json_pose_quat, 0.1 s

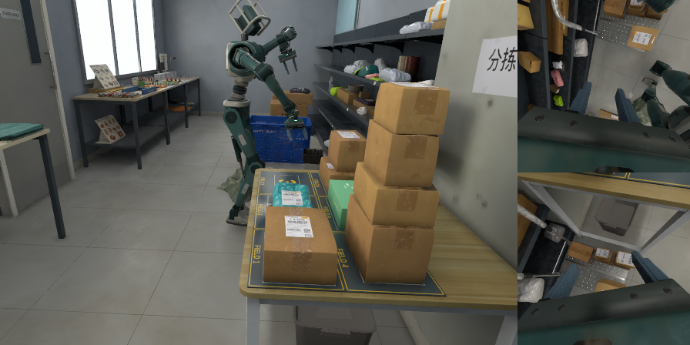R 439 -417 829, 35 -48 -80, -81 -59 0, 97. L 359 -107 1197, 37 8 -93, -92 -13 -37, 44. Base. Camera 488 -2384 1307, -13 93 -34, 99 15 3
{"right": {"position": [0.439, -0.417, 0.829], "rotation": [0.143, 0.846, -0.430, 0.281], "gripper": 0.097}, "left": {"position": [0.359, -0.107, 1.197], "rotation": [0.152, -0.743, 0.642, -0.115], "gripper": 0.044}, "base": [0.000, 0.000, 0.000]}

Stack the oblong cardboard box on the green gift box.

{"right": {"rotation": [0.143, 0.846, -0.430, 0.282]}, "base": [0.039, 0.029, 0.050]}
